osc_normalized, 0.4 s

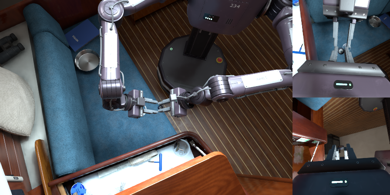R 553 -176 831, -22 80 -56, -96 -26 0, 33. L 547 -146 839, 17 -65 -74, -97 -26 0, 21. Camera 795 -142 1760, -28 -8 -96, -26 97 -1

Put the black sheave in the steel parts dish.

[-0.011, 0.070, -0.049, 0.000, 0.000, 0.000, 0.38, 0.000, 0.000, 0.000, 0.000, 0.000, 0.000, 0.68]
